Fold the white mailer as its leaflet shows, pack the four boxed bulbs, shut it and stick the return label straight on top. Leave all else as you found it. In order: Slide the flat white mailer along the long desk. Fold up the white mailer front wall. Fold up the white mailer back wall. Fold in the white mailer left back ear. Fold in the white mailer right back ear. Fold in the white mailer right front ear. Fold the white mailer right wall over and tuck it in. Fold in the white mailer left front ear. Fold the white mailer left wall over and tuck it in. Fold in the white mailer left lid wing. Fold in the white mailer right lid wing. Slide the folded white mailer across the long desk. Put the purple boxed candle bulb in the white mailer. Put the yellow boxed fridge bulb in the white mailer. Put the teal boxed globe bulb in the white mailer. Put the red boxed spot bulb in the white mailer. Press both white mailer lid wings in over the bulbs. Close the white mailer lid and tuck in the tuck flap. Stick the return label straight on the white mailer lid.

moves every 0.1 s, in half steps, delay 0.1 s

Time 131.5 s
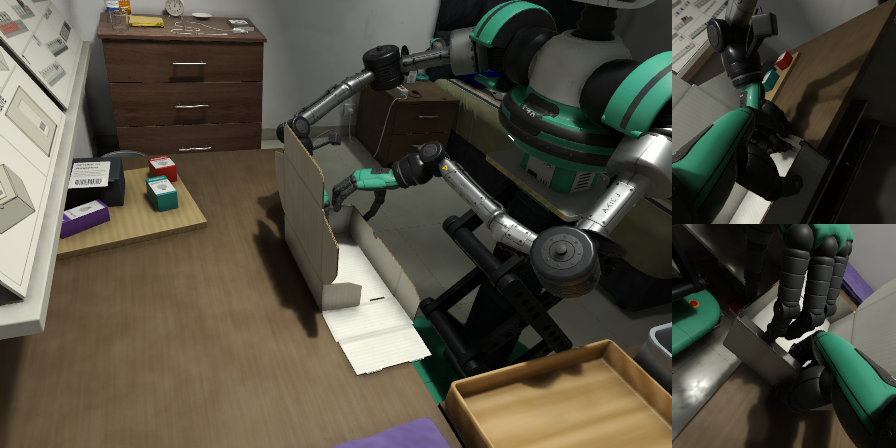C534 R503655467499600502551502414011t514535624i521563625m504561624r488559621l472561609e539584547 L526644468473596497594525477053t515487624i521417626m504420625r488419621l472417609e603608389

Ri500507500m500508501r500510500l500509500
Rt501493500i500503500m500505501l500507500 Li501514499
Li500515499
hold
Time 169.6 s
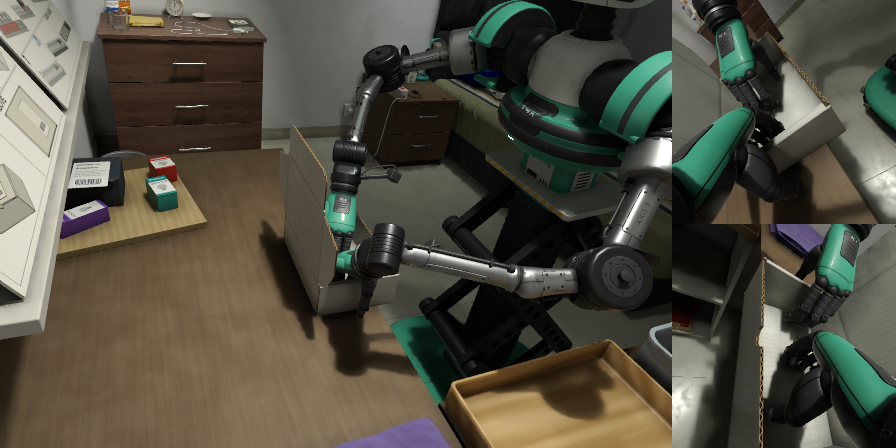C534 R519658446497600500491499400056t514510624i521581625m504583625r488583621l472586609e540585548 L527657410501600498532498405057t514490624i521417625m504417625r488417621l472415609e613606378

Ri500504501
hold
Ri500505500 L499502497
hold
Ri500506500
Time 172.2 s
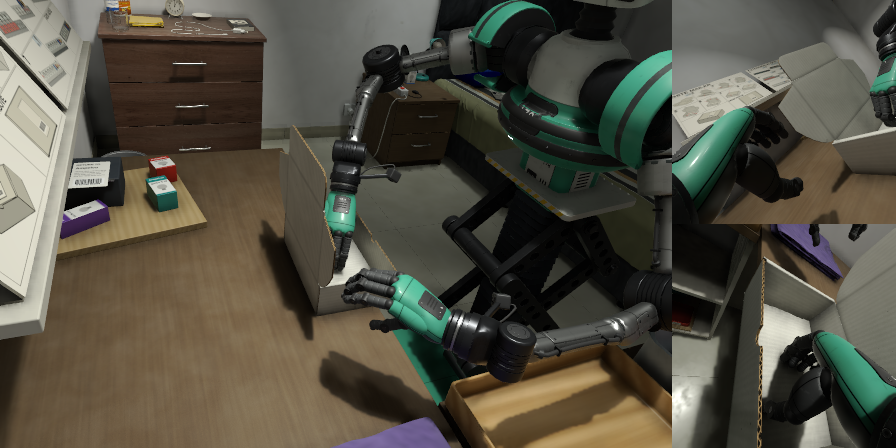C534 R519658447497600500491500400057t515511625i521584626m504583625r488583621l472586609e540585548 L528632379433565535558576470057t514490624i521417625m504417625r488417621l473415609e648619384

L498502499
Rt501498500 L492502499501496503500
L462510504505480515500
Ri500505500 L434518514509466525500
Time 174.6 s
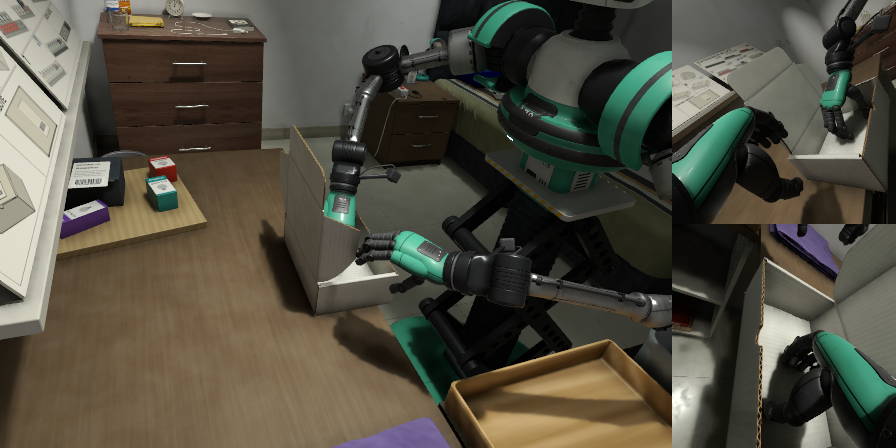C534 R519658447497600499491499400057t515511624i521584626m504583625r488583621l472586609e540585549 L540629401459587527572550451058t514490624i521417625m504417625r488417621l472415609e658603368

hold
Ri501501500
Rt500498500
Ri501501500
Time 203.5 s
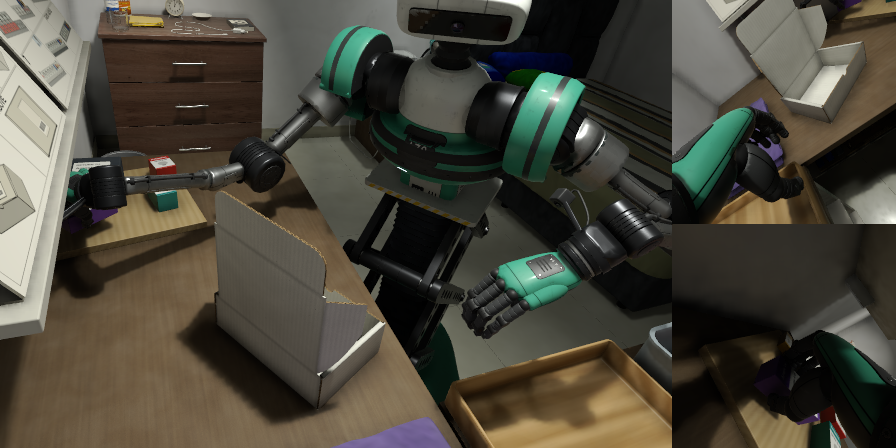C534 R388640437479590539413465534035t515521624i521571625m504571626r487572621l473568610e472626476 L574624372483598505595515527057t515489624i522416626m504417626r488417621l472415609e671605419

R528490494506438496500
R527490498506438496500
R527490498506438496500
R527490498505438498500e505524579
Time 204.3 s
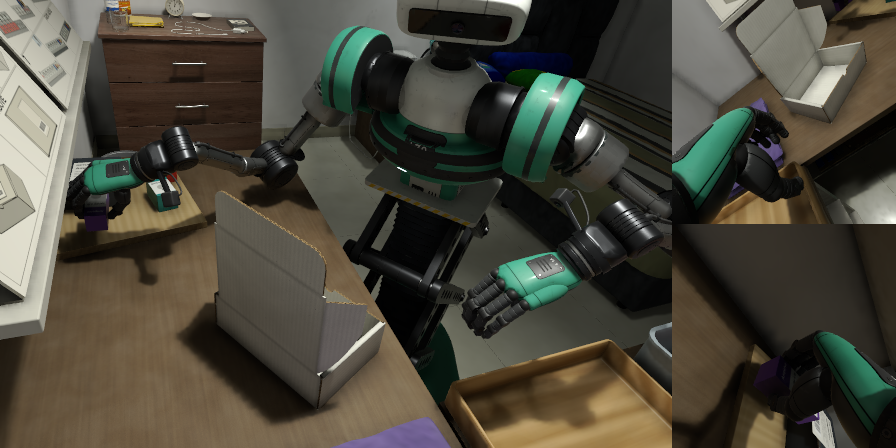C534 R402636434456589513424471441035t515521625i520571625m504571626r487572622l473568610e476638508 L574624372483598505595515527057t515489624i522416626m504417626r488417621l472415609e671605419

R559486498506438491500
R571484500506440490500
R586484500507440488500
R600482499508440486500
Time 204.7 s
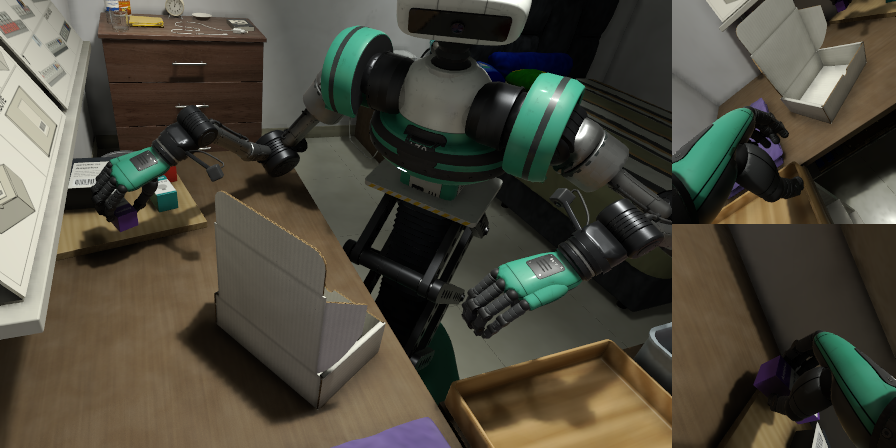C534 R416633433458591500453478415035t515521625i520571625m504571626r487572622l473568610e477637521 L574624372483598505595515527057t515489624i522416626m504417626r488417621l472415609e671605419

R607482497509440484500
R608482498509440484500
R608482498507440483500t499513497i501494499
R609484496507440483500
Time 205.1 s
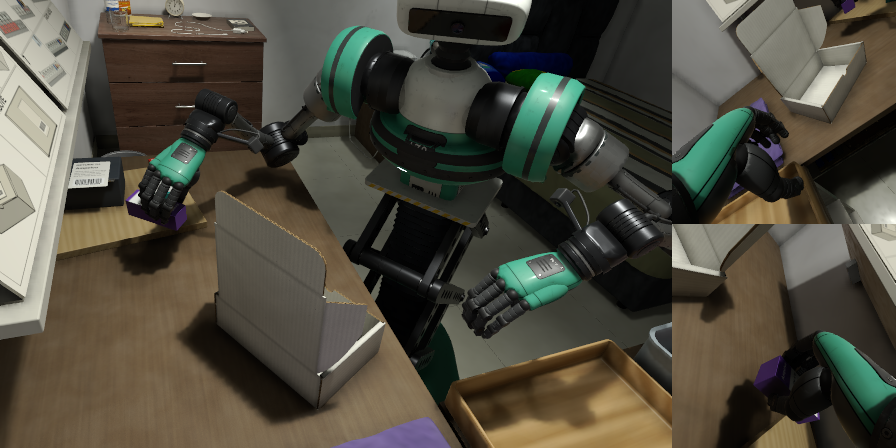C534 R440629432470595489494486401035t515521625i521571625m504571626r487572622l473568610e475634527 L574624372483598505595515527057t515489624i522416626m504417626r488417621l472415609e671605419

R610488494504440484500
R611492493500440483500
R610496490498440484500
R608498487496442483500e506510479
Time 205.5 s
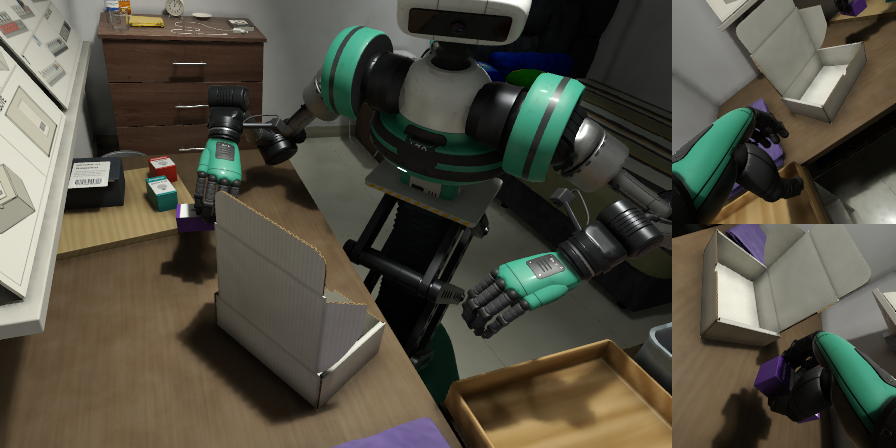C534 R465628429486597479537486408035t514521624i522571625m504571626r487573622l473568610e474634526 L574624372483598505595515527057t515489624i522416626m504417626r488417621l472415609e671605419

R608500487496442483500e507514471
R607500485493444484500
R601502474493450486500
R591504461494456489500
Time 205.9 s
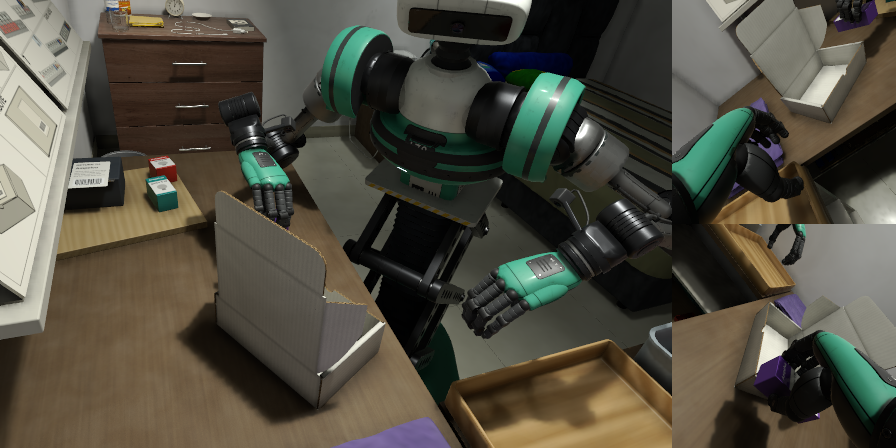C534 R489628425505596473569477431035t514521624i522571625m504571626r487573622l473568610e475636519 L574624372483598505595515527057t515489624i522416626m504417626r488417621l472415609e671605419

R574506444492468493500
R559506429490482494500e515516431
R545506421488492497500
R535508419489498500500
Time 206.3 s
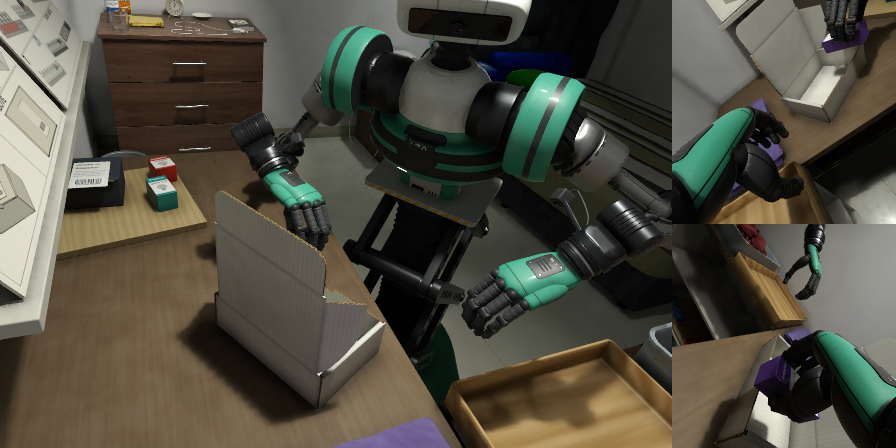C534 R504630409513594467579470446035t514521624i522571625m504571626r487573622l473568610e477639505 L574624372483598505595515527057t515489624i522416626m504417626r488417621l472415609e671605419

R529508417488502502500
R528508414488504502500
R526508413488504502500
R523508421488504502500
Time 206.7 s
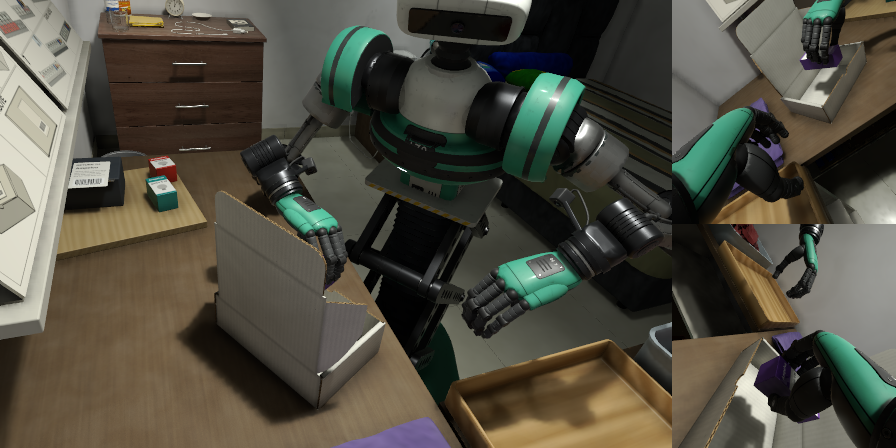C534 R510631391511591460579467448035t514521624i522571625m504571626r487573622l473568610e480639492 L574624372483598505595515527057t515489624i522416626m504417626r488417621l472415609e671605419

R516504450
hold
hold
R498500499
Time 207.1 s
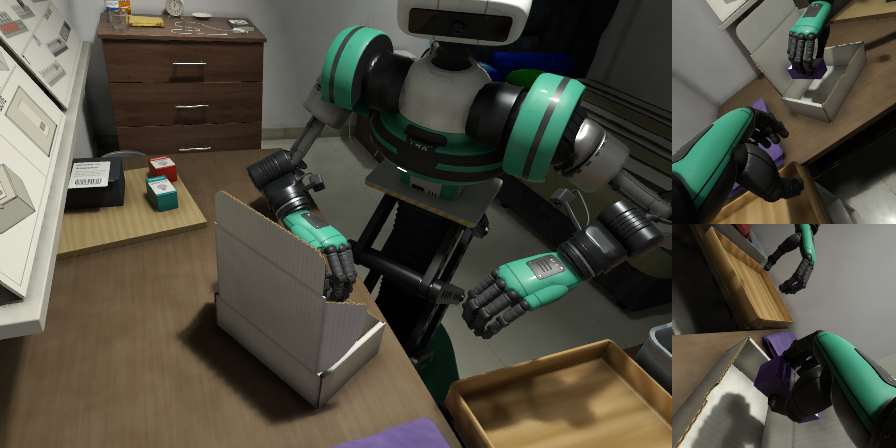C534 R511632387511590458578466448035t514521624i522571625m504571626r487573622l473568610e482639488 L574624372483598505595515527057t515489624i522416626m504417626r488417621l472415609e671605419

hold
hold
R498500499
R498500499
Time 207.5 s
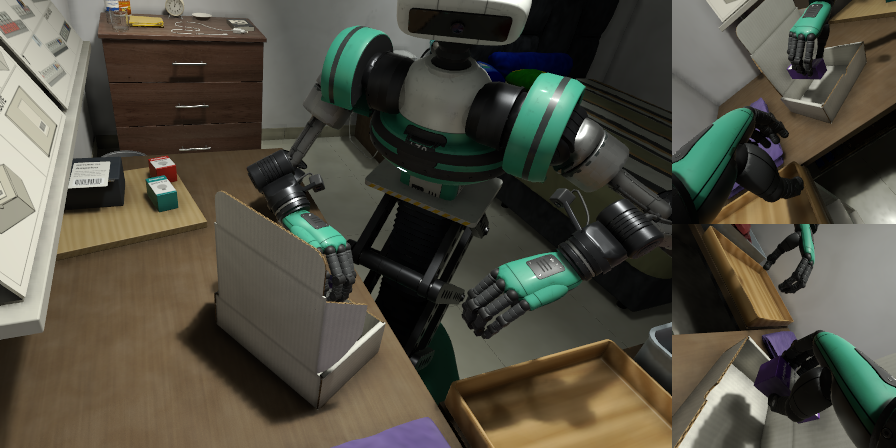C534 R511632386511590458578466448035t514521624i522571625m504571626r487573622l473568610e482639488 L574624372483598505595515527057t515489624i522416626m504417626r488417621l472415609e671605419

hold
R500500500
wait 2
R501524503
R502548505
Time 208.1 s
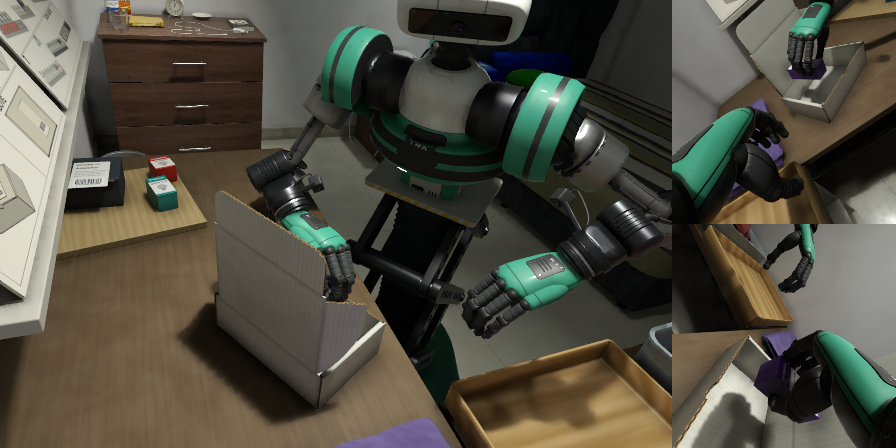C534 R511634386511590458578466448035t514521624i522571625m504571626r487573622l473568610e482639489 L574624372483598505595515527057t515489624i522416626m504417626r488417621l472415609e671605419

R501560503e519518527
R502562501
R500564500t501514497i499494499
R500562500
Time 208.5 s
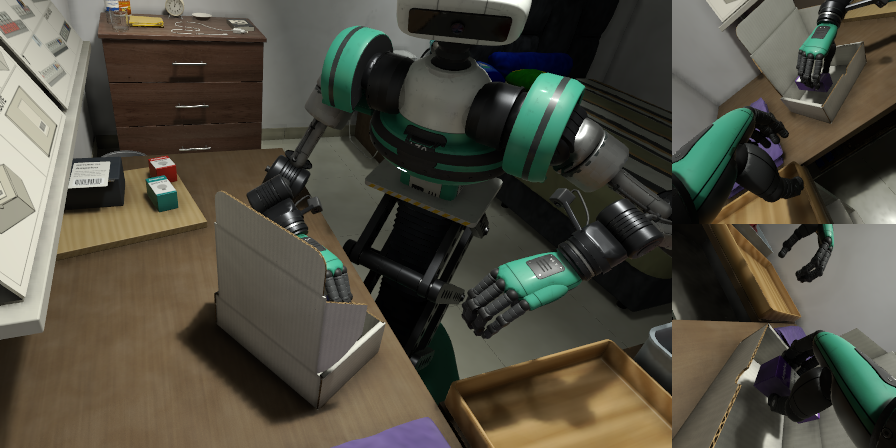C534 R511647387511590458578466448035t514521624i521571625m504571626r487573622l473568610e486642495 L574624372483598505595515527057t515489624i522416626m504417626r488417621l472415609e671605419

R506550496
R514536491
R521520485
R522508483
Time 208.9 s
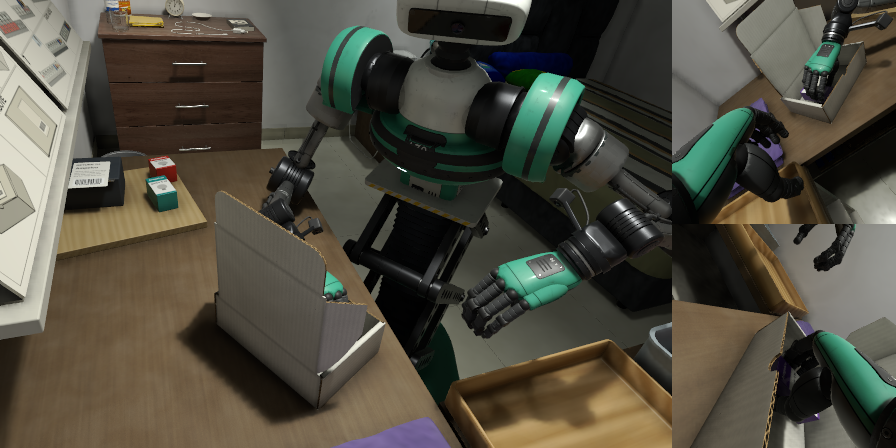C534 R515656384511590458578466448035t514521624i521571625m504571626r487573622l473568610e488643495 L574624372483598505595515527057t515489624i522416626m504417626r488417621l472415609e671605419

R513504488
hold
hold
hold
Rt500507499i500497499m500498499r500499500
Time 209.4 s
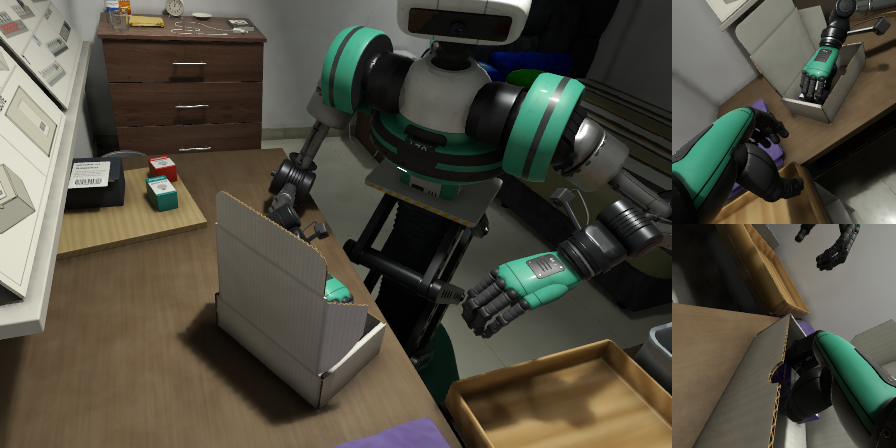C534 R516656383510590458578467448036t514521624i521571625m504572626r487573622l473568610e489643494 L574624372483598505595515527057t515489624i522416626m504417626r488417621l472415609e671605419

Rt500499500i500499500m500499500r500499500
Ri500501500m500501500r500501500l500501500
Rt500499500i500502500m500502500r500502500l500502500
Rt500498500i500502500m500503500r500503500l500503500
Rt500497500i500503500m500503500r500503500l500504500
R500502500t501493500i500506500m500506500r500505500l500510500
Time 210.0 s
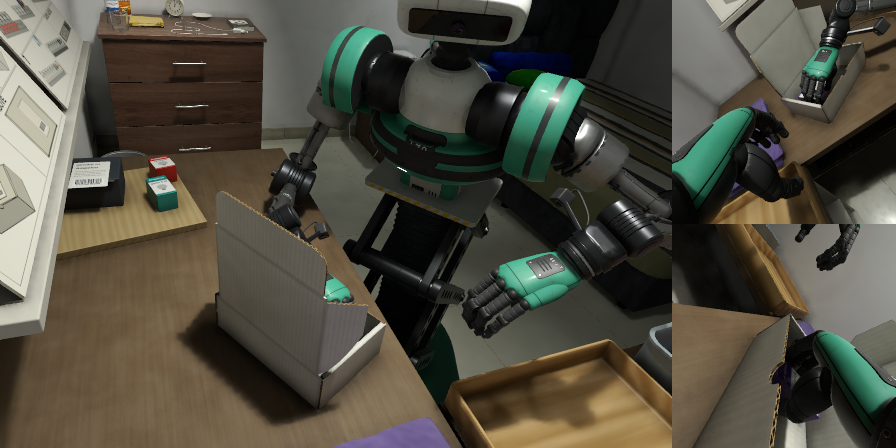C534 R516656383510590458578467448040t514519624i521574625m504575626r487576622l473571610e489643493 L574624372483598505595515527057t515489624i522416626m504417626r488417621l472415609e671605419

Rt501492501i500505500l500510500
Rt501491501
hold
Rt502491500m500500499r501500500
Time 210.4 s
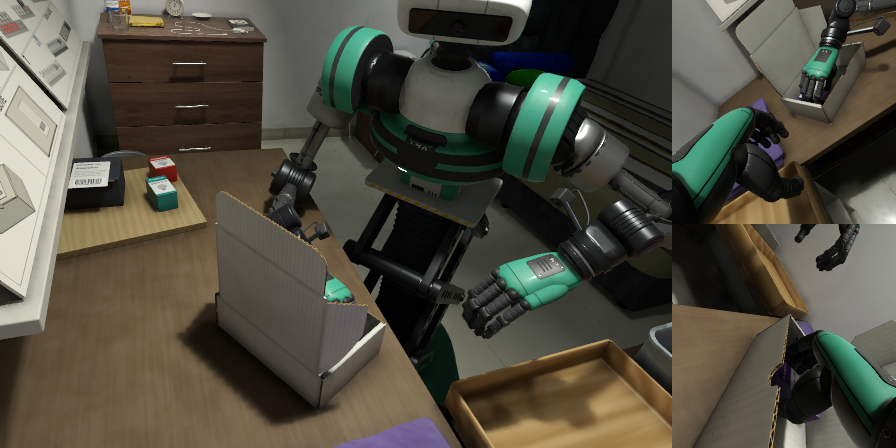C534 R516656383511590458578466448048t514516624i521579625m504580626r487580622l473581610e489643493 L574624372483598505595515527057t515489624i522416626m504417626r488417621l472415609e671605419

Rt502491500
R497496503t502491500
R493478506t502491500
R488460508
R487446510t500503500
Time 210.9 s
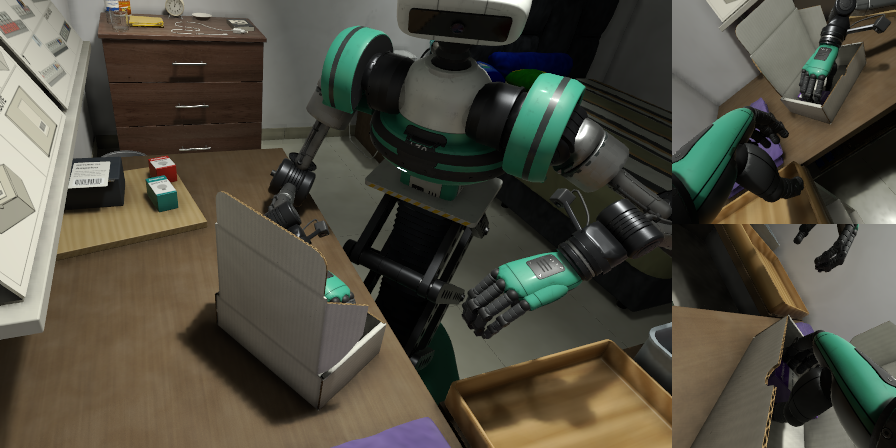C534 R515651384511590458578466448056t516508624i521579625m504580625r488580622l473581610e487643493 L574624372483598505595515527057t515489624i522416626m504417626r488417621l472415609e671605419

R483438515t499506500
R477432519t499506500
R481446516t499504500e487492495
R491474507
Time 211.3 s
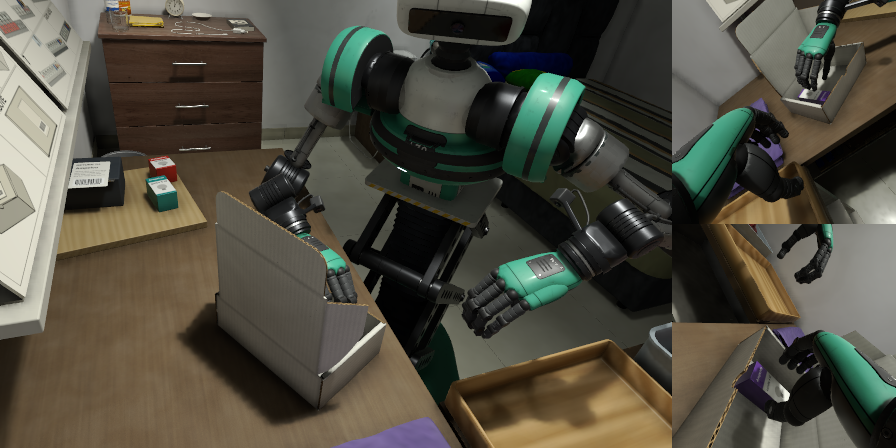C534 R511639387510590458578466448051t515513624i521579625m504580625r488580622l473581610e483641492 L574624372483598505595515527057t515489624i522416626m504417626r488417621l472415609e671605419

hold
R500500500
hold
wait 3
R499498502
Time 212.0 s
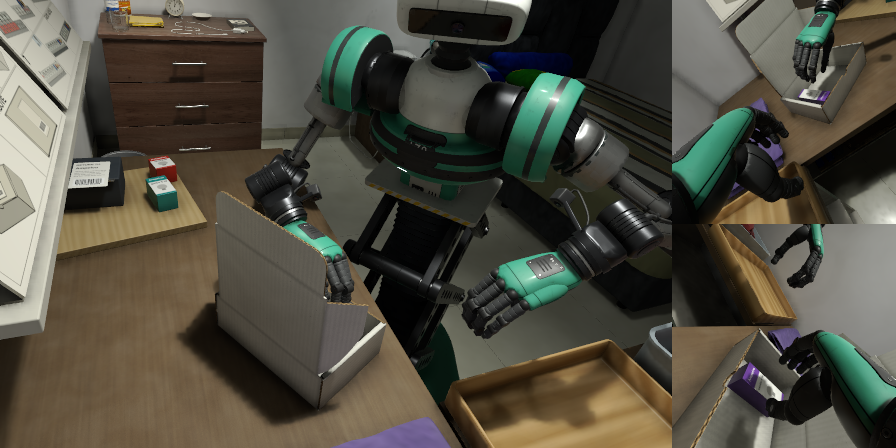C534 R511638388511590458578466448050t515514624i521579625m504580625r488580622l473581610e484640492 L574624372483598505595515527057t515489624i522416626m504417626r488417621l472415609e671605419

hold
hold
hold
R479490541505506498500t500494500i500506500m500506500r500506500l500506500
R459478581510510497500t500488500i500512500m500511500r500511500l500508499
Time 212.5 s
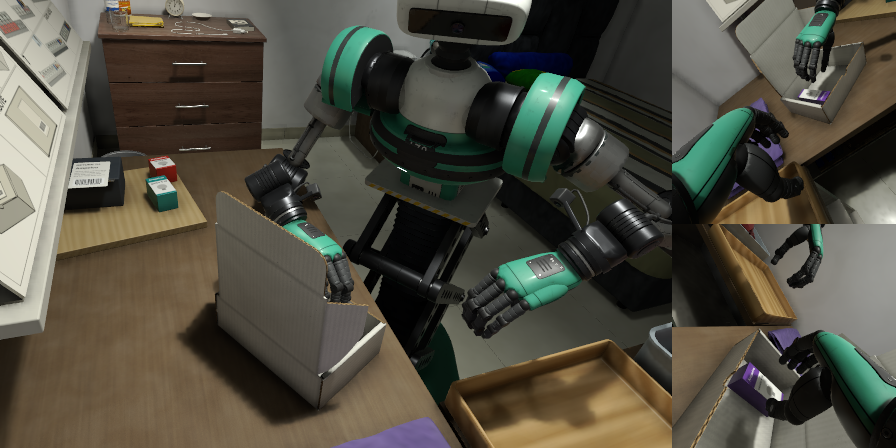C534 R509637391511591459577467446052t515514624i521580626m504581625r488581622l473583610e483641495 L574624371483598505595515527057t515489624i522416626m504417626r488417621l472415609e671605419

R450472598512512496500t500484500i500516500m500516500r500516500l500511497
R448472598514512497500t500486500i500513500m500513500r500513500l500510496e478492571
R443476594516514498500m500508500e483490571
R438478590516518498500e484486571
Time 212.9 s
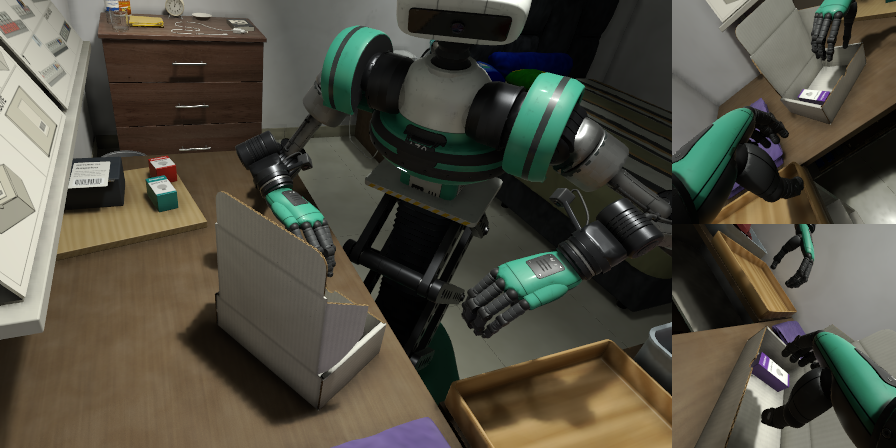C534 R497631412509594467570470436086t515496624i521598626m504597625r488598622l473596606e478639511 L574624372483598505595515527057t515489624i522416626m504417626r488417621l472415609e671605419

R426484578516528498500l500501500e490484569
R413490566516538498500e496486563
R403498549513548499500e501488552
R396504538514554501500l499502499e501490539
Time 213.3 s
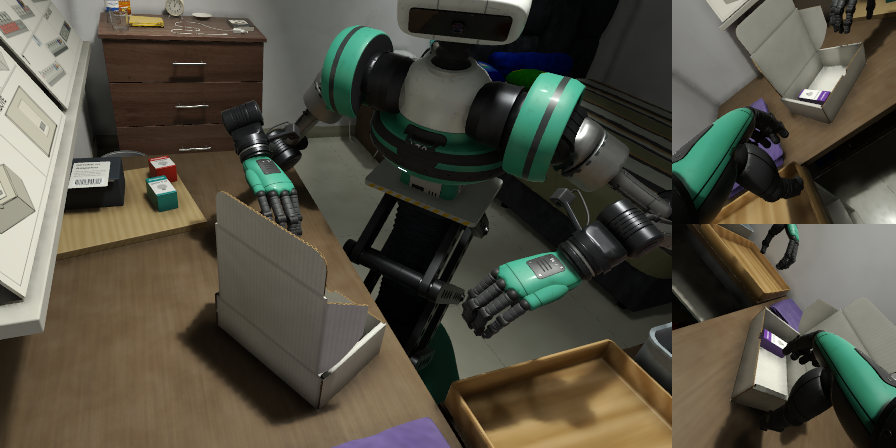C534 R479629427503597474550476416088t515495624i521598626m504598625r488598622l473597606e478636525 L574624372483598505595515527057t515489624i522416626m504417626r488417621l472415609e671605419

R391506530514556501500e498490527
R390506527514558503500e495490517
R391506525512560503500
R389504525507560505500
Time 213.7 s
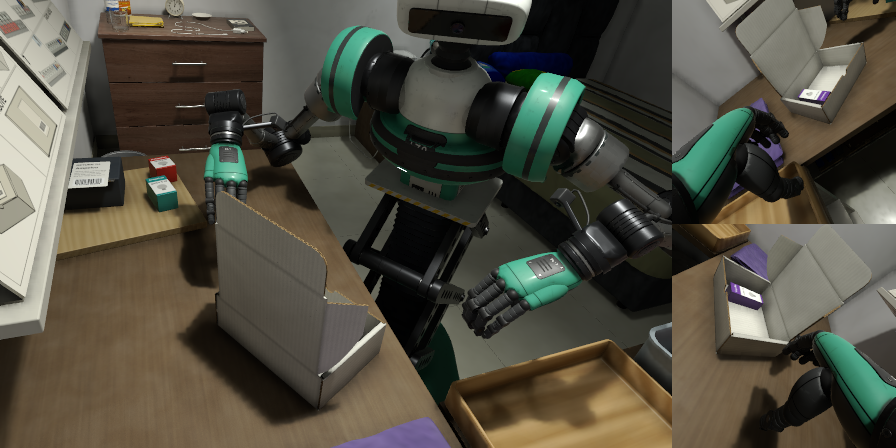C534 R459630433495598483516484402088t515495624i521598626m504598625r488598622l472599605e477635529 L574624372483598505595515527057t515489624i522416626m504417626r488417621l472415609e671605419

R390504523503562508500l500499501
R391502519501562509500
R393500515498562510500l501500500
R393498513496562511500
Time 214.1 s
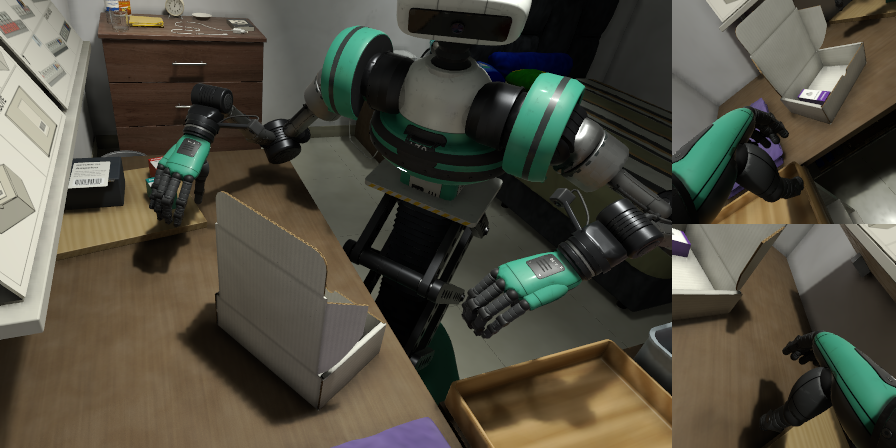C534 R432631438484598490466485407088t515495624i521598626m504598625r488598622l472598605e476634529 L574624372483598505595515527057t515489624i522416626m504417626r488417621l472415609e671605419

R393498513493562512500
R395498514492560514500
R397498510492560514500l499500500
R397502509492562514500
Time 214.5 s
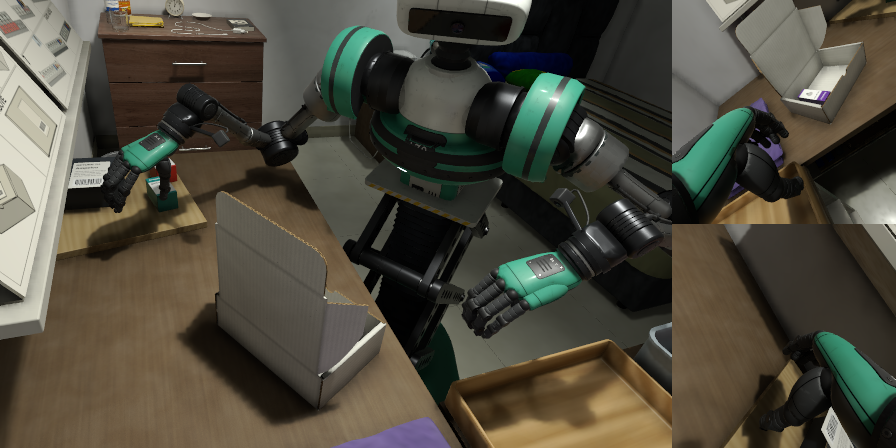C534 R412631441474596494435478428088t515495624i521598626m504598625r488598622l473599605e474634524 L574624372483598505595515527057t515489624i522416626m504417626r488417621l472415609e671605419

R399506505492562514500
R400508501490560513500
R404510498488560513500
R406514497488560513500
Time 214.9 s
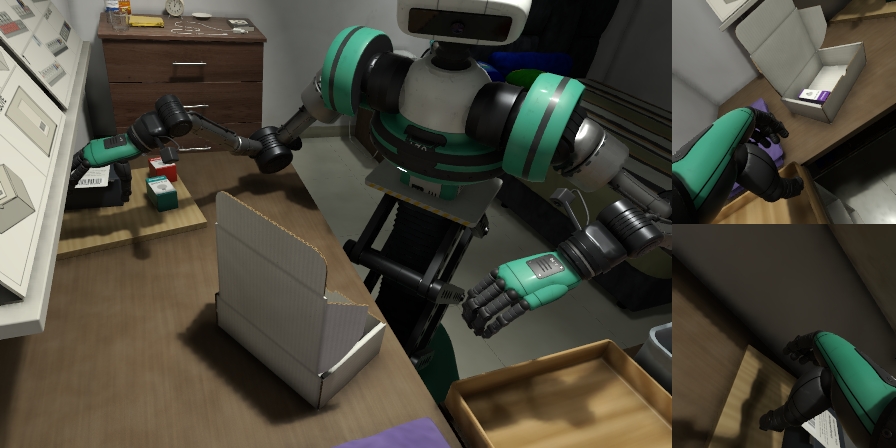C534 R388632443464593503410467470088t515495624i521598626m504598625r488598622l472599605e471634511 L574624372483598505595515527057t515489624i522416626m504417626r488417621l472415609e671605419

R406518497488560513500
R409520500487560512500
R415520513487558510500
R424520528489554506500
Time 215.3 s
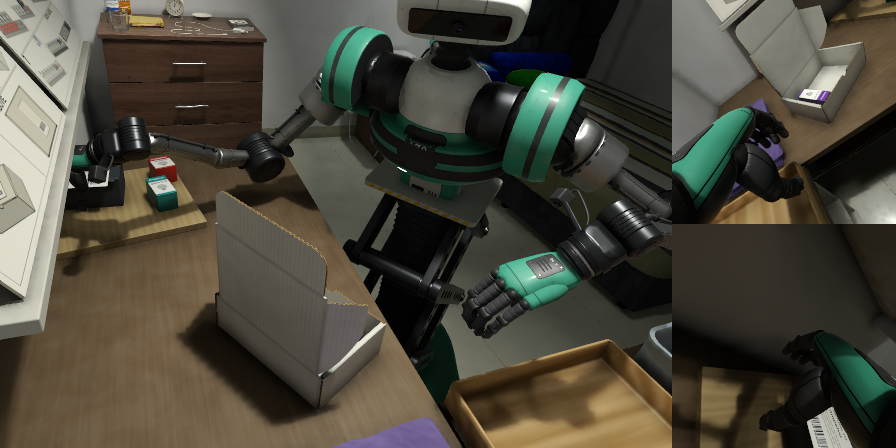C534 R368636445461592511409460515088t515495624i521598626m504598625r488598622l472599605e467629494 L574624372483598505595515527057t515489624i522416626m504417626r488417621l472415609e671605419

R438520542490544503500
R449518553492536499500
R457516558491532496500
R464514559491528496500
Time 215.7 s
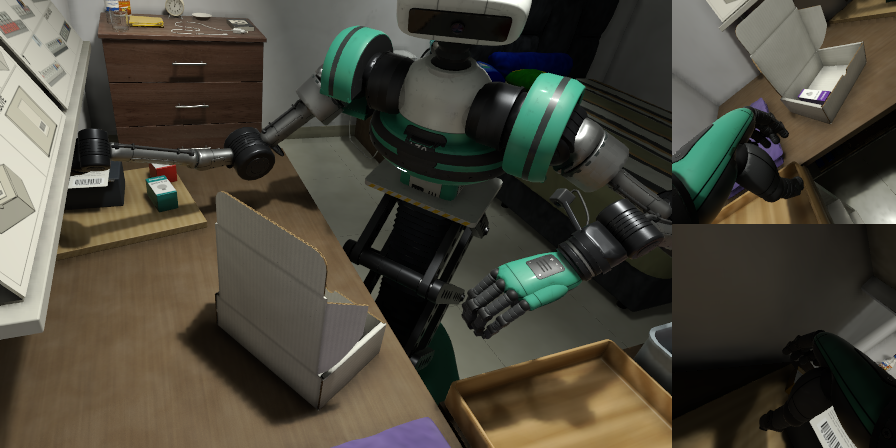C534 R357640454466593515416463540088t515495624i521598626m504598625r488598622l472599605e462622488 L574624372483598505595515527057t515489624i522416626m504417626r488417621l472415609e671605419

R468516558493526497500
R470514555493524495500
R481508536
R495502513498504499500
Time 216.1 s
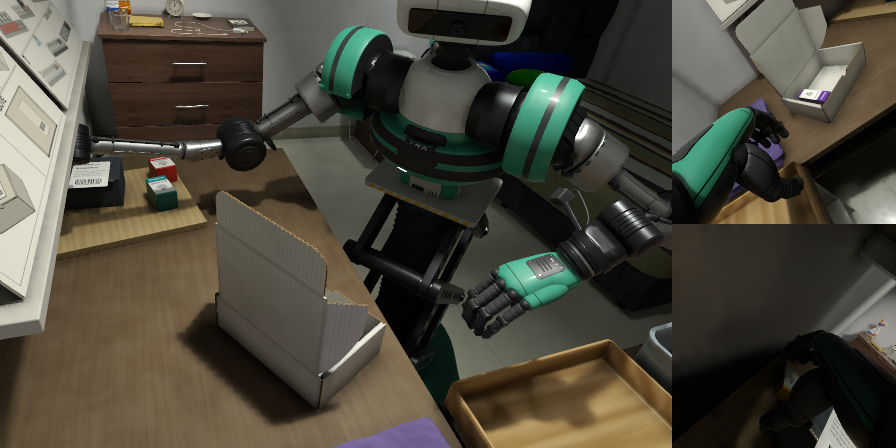C534 R351644466472595515424469557088t515495624i521598626m504598625r488598622l472599605e458616487 L574624372483598505595515527057t515489624i522416626m504417626r488417621l472415609e671605419

hold
hold
R493506517497500497500
R485512533494498493500
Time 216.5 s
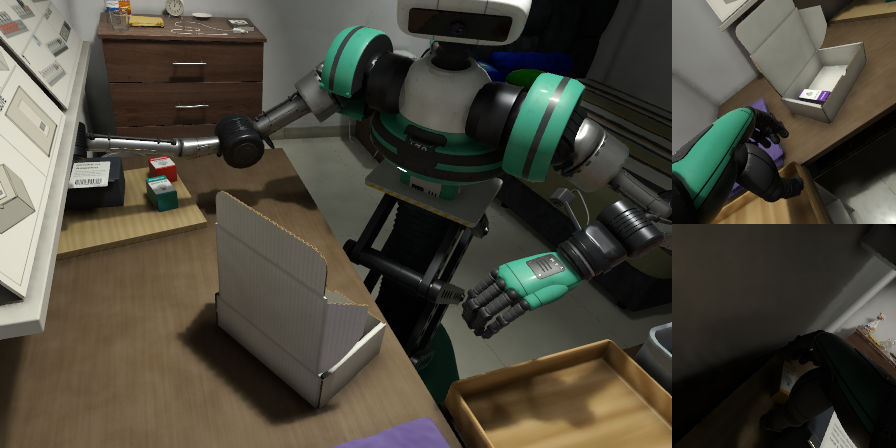C534 R350644467473595514424470558088t515495624i521598626m504598625r488598622l472599605e458616488 L574624372483598505595515527057t515489624i522416626m504417626r488417621l472415609e671605419

R482516540492498493500
R485518537490498492500
R488520530491498490500
R491520522492498488500
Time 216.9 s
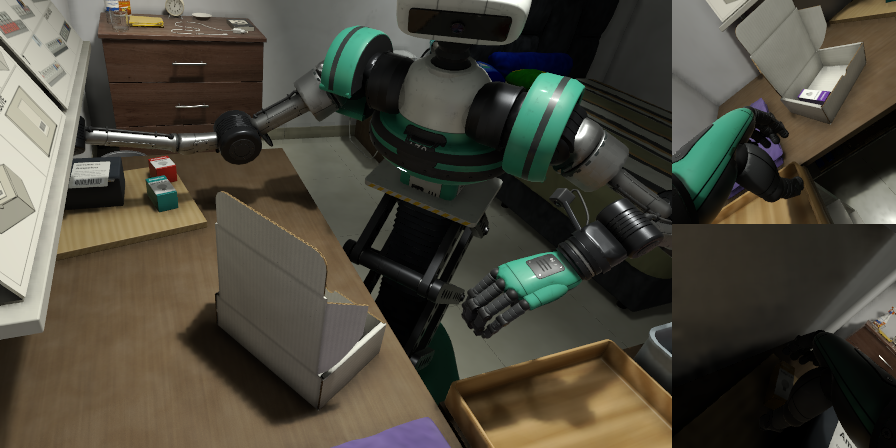C534 R347648475478597508422477558088t515495624i521598626m504598625r488598622l472599605e456615491 L574624372483598505595515527057t515489624i522416626m504417626r488417621l472415609e671605419

R494522515490500487500
R496522511492500488500
R497512507494500493500
hold
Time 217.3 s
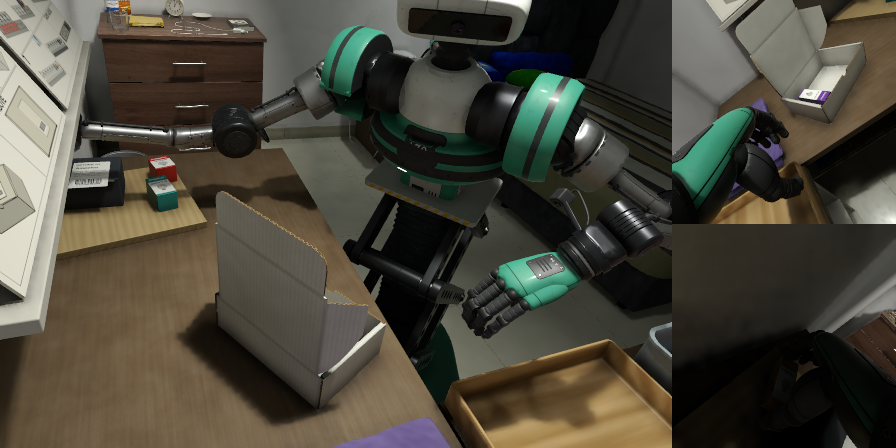C534 R346653477487599502420488559088t515495624i521598626m504598625r488598622l472599605e454612491 L574624372483598505595515527057t515489624i522416626m504417626r488417621l472415609e671605419

hold
hold
Rt500503500i500498500m500497500r500499500l500501499
Rt500509500i500492500m500491500r500493500l500497502
Rt500512500i500489500m500488500r500489500l500495502
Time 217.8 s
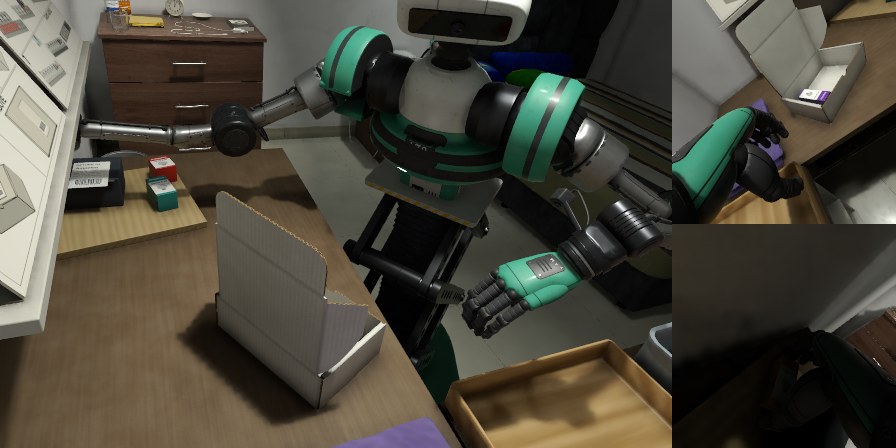C534 R346653478487599501420489559081t515499624i521595626m504595625r488596622l472599605e454612492 L574624372483598505595515527057t515489624i522416626m504417626r488417621l472415609e671605419

Rt500512500i500490500m500488500r500489500l501492504
Rt500511500i500489500m500489500r500489500l501489503
Rt500502500i500501500m501500500r500496500
Rt500507500i500501500
